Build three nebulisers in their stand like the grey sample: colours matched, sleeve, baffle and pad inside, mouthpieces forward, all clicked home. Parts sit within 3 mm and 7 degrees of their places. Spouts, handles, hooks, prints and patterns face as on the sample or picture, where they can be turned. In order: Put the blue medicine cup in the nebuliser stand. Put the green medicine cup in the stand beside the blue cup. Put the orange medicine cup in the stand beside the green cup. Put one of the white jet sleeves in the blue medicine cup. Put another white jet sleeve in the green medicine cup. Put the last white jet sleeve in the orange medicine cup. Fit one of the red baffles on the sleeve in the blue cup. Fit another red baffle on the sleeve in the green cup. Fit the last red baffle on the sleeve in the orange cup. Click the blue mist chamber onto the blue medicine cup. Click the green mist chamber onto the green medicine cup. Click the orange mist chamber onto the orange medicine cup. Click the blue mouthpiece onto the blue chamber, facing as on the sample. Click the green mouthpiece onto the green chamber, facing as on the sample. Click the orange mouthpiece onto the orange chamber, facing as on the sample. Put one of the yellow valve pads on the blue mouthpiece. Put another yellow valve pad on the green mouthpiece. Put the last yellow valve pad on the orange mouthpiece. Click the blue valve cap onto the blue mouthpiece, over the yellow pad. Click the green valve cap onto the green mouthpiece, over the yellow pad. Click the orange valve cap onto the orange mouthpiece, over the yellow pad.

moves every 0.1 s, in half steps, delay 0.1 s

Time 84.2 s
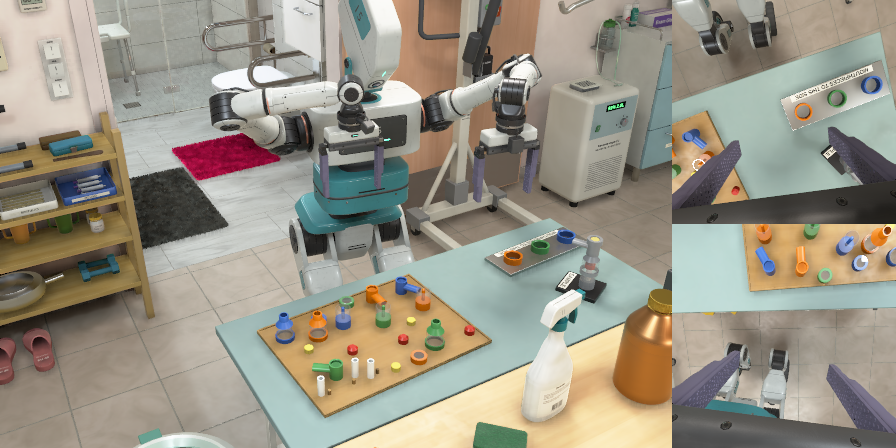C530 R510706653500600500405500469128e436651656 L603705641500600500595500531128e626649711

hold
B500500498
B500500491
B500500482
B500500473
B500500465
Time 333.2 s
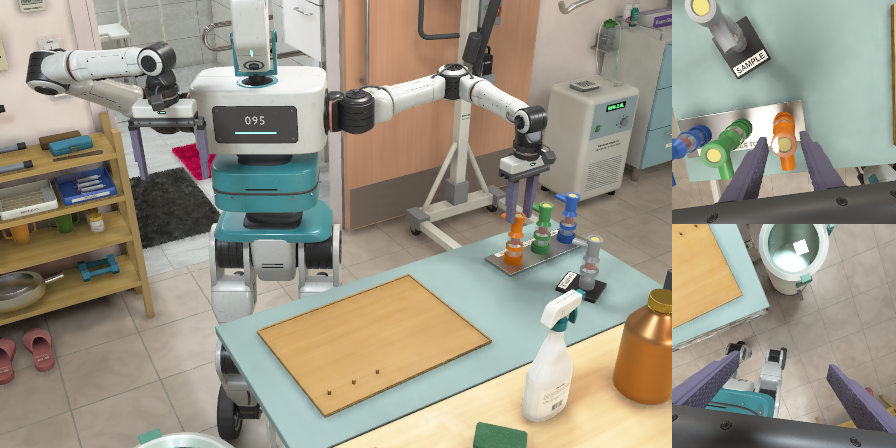C530 R410672609500600500400500504128e341619636 L616724645500600500414500449047e580655711

L500444500
L500426500e503490493
L500428500e503490493
L500440500e504482491
L501460502e500476496
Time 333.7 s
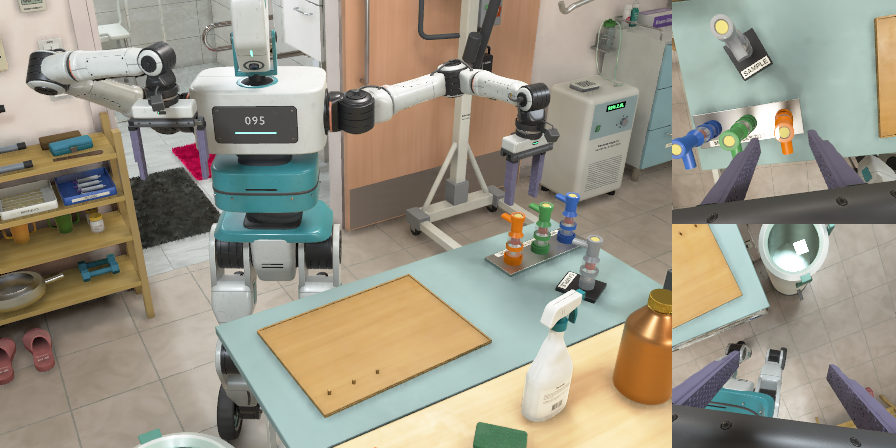C530 R410672609500600500400500504128e341619636 L616708645500600499414500449080e580652710

L500476500e500478496
L500488500
hold
hold
hold
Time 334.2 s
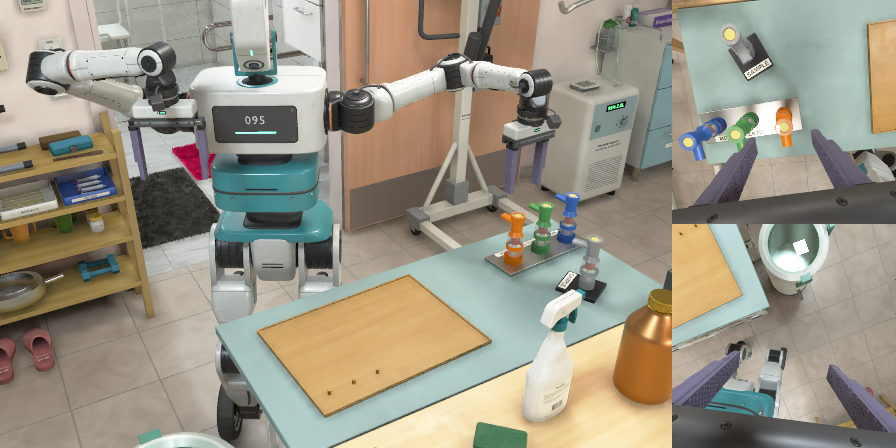C530 R410672609500600500400500504128e341619636 L616702645500600500414500449080e580648710

hold
hold
hold
hold
hold
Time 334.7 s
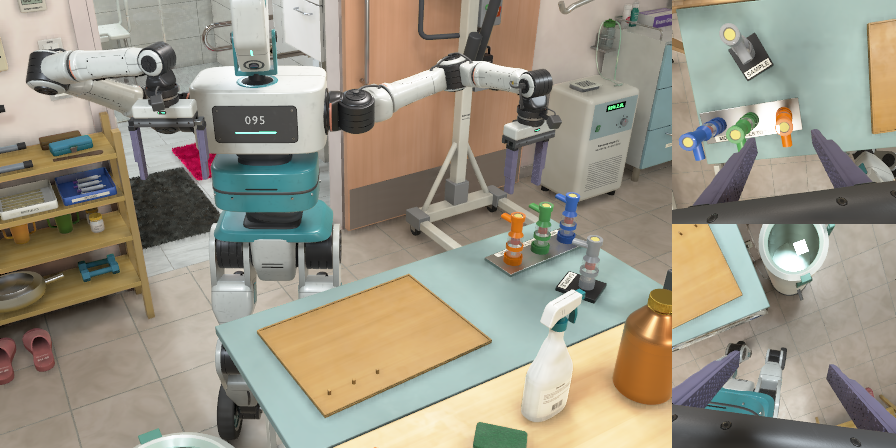C530 R410672609500600500400500504128e341619636 L616702645500600500414500449080e580648710

hold
hold
hold
hold
hold
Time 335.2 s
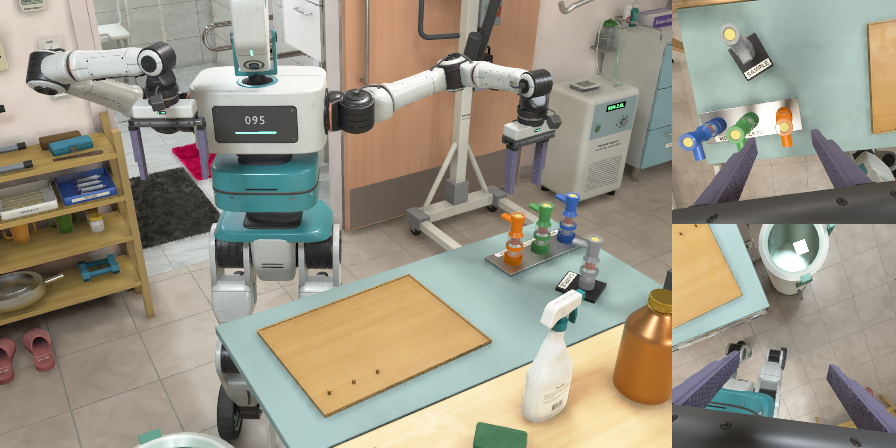C530 R410672609500600500400500504128e341619636 L616702645500600500414500449080e580648710

done
